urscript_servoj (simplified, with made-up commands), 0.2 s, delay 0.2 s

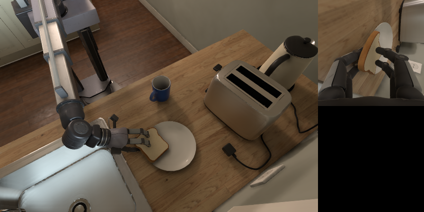R joints 7 173 209 50 -78 -80, 979 64 37, 30 71 -63, 25 58 78, 21, tips 18 -18 147, 18 19 146, -18 18 147, -18 -19 147. Torso joints 772. Camera 1214 -4 711, -43 26 -86, 53 85 -1
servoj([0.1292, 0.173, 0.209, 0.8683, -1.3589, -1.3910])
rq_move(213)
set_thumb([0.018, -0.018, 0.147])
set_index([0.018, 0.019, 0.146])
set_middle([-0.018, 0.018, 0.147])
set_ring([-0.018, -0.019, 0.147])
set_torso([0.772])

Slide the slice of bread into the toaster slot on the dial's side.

servoj([0.1355, 0.172, 0.208, 0.8822, -1.3601, -1.3966])
rq_move(237)
set_thumb([0.018, -0.011, 0.146])
set_index([0.018, 0.011, 0.146])
set_middle([-0.018, 0.010, 0.145])
set_ring([-0.018, -0.012, 0.145])
